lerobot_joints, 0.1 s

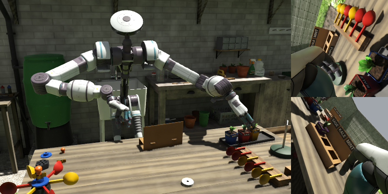R joints 78 62 -85 137 10 -56 51, 565 -125 916, 38 -5 -93, 74 62 27, 38, tips 21 18 153, 22 98 154, 8 54 93. L joints 65 51 -34 86 24 -77 2, 818 574 958, -6 58 -81, -99 4 10, 61, tips 21 -17 153, 30 -99 155, 6 -99 155. Torso joints 488. Base. Camera 1944 -346 1502, -93 25 -28, 26 97 -1
{"right_j1.pos": 77.7, "right_j2.pos": 62.5, "right_j3.pos": -84.7, "right_j4.pos": 137.2, "right_j5.pos": 10.3, "right_j6.pos": -55.6, "right_j7.pos": 51.0, "right_grip.pos": 32, "right_thumb_x.pos": 21.1, "right_thumb_y.pos": 18.1, "right_thumb_z.pos": 153.1, "right_index_x.pos": 21.5, "right_index_y.pos": 97.6, "right_index_z.pos": 154.5, "right_middle_x.pos": 8.3, "right_middle_y.pos": 54.5, "right_middle_z.pos": 92.9, "left_j1.pos": 65.1, "left_j2.pos": 51.0, "left_j3.pos": -34.0, "left_j4.pos": 86.2, "left_j5.pos": 24.0, "left_j6.pos": -77.1, "left_j7.pos": 2.0, "left_grip.pos": 51, "left_thumb_x.pos": 21.2, "left_thumb_y.pos": -17.4, "left_thumb_z.pos": 153.4, "left_index_x.pos": 30.1, "left_index_y.pos": -99.0, "left_index_z.pos": 154.8, "left_middle_x.pos": 5.8, "left_middle_y.pos": -98.8, "left_middle_z.pos": 154.5, "t1.pos": 488.0, "forward.pos": 0.0, "left.pos": 0.0, "turn_left.pos": 0.0}

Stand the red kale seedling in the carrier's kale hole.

{"right_j1.pos": 77.7, "right_j2.pos": 62.4, "right_j3.pos": -84.8, "right_j4.pos": 137.2, "right_j5.pos": 10.3, "right_j6.pos": -55.6, "right_j7.pos": 51.0, "right_grip.pos": 31, "right_thumb_x.pos": 21.3, "right_thumb_y.pos": 18.8, "right_thumb_z.pos": 153.3, "right_index_x.pos": 21.5, "right_index_y.pos": 97.3, "right_index_z.pos": 154.5, "right_middle_x.pos": 9.0, "right_middle_y.pos": 54.5, "right_middle_z.pos": 92.8, "left_j1.pos": 63.8, "left_j2.pos": 51.2, "left_j3.pos": -35.2, "left_j4.pos": 85.8, "left_j5.pos": 23.3, "left_j6.pos": -75.6, "left_j7.pos": 3.9, "left_grip.pos": 63, "left_thumb_x.pos": 21.2, "left_thumb_y.pos": -8.4, "left_thumb_z.pos": 153.4, "left_index_x.pos": 30.1, "left_index_y.pos": -107.0, "left_index_z.pos": 154.8, "left_middle_x.pos": 5.8, "left_middle_y.pos": -107.8, "left_middle_z.pos": 154.5, "t1.pos": 488.3, "forward.pos": 0.1, "left.pos": 0.1, "turn_left.pos": 0.0}
